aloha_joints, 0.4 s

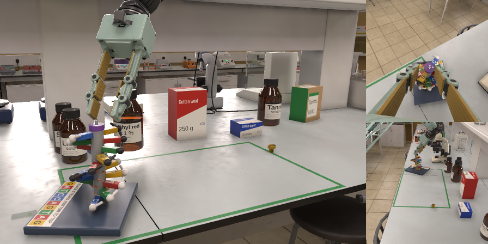R joints 37 51 70 43 63 -108, 934 -427 1141, 41 45 -79, 75 -66 1, 48. Torso joints 219. Base. Camera 1090 321 1296, -41 -88 -24, -91 42 1
[0.648, 0.898, 1.223, 0.754, 1.093, -1.880, 0.27, 0.219, 0.000, 0.000, 0.000]

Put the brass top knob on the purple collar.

[0.720, 0.780, 1.446, 0.693, 0.979, -1.833, 0.27, 0.219, 0.000, 0.000, 0.000]
